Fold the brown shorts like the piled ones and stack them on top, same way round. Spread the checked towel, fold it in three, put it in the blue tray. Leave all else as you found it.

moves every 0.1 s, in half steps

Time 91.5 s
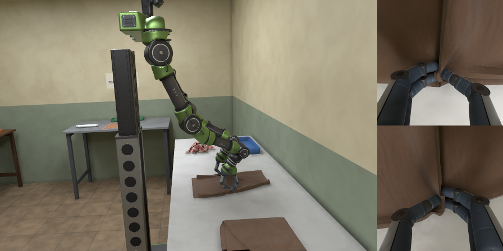C512 R554676614500600500600500505000t500494640i512511643m488509643e502574593 L552676665501600500400501495002t500508641i512489643m488489644e499573683

Lt500484492i500515494m500515494
Rt500515492i500485494m500486494 Lt500483491i500515494m500516493
Rt500516492i500484494m500485494 Lt500483491i500516494
Ri500484493
Rt500516491i500483493m500485493 Lt500483491
Rt500517491m500484493
hold
hold
hold
hold
Ri500483493
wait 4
R494502498500500500500 L494500501
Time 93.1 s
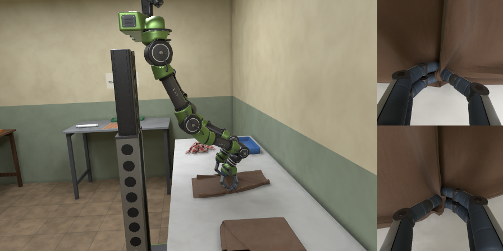C512 R554676614500600500600500505000t500495640i512510644m488509644e502574593 L552676665501600500400501495000t500507641i512490643m488491643e499572683

R494496498501500498500 L494496501501500498500
R494490498500500497500i500482492 L494490501501500496500
R496482499500500497500t500517491 L494482501t500483491m500515494
R497472500499500494500m500483492 L496472502501500496500
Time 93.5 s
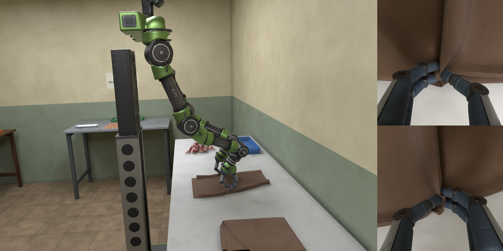C512 R554674614502600500600498505000t500495640i512509645m488509644e499575592 L552674665502600500400502495000t500507641i512491644m488492644e496574684

R497468500 L499468502501500496500t500482491i500516493
R498466499501500496500 L499466502501500496500t500482490m500515493
R500464500501500496500 L500464500499500494500i500517493
R500462500500500490500 L500460500500500490500t500481490
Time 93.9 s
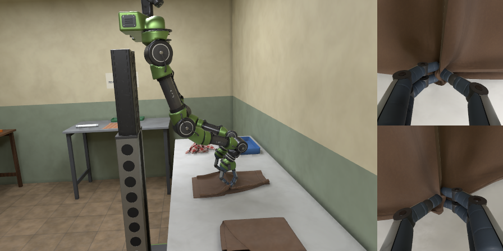C512 R554668614505600500600495505000t500495641i512509645m488509644e494577591 L552668665506600500400506495000t500507641i512491644m488492644e490576685

R500456500499500484500 L500456500501500486500
R498450499499500482500 L499452502500500483500i500517492m500516492
R498444499500500480500 L499446502499500482500t500481489i500518492
R501442498502500481500 L499442502500500480500
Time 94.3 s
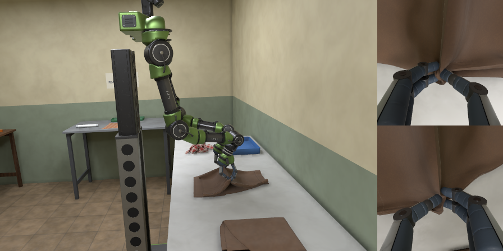C512 R555659614516599500599484505000t500495641i512509645m488509644e485579588 L553659665516599500401516495000t500507641i512491645m488492644e481579687

R503442500502500481500t500517490 L502442501500500480500
R504446501499500482500 L503446500502500481500
R503454500499500482500 L503452500502500481500
R500464500500500480500 L500462500500500480500m500517492
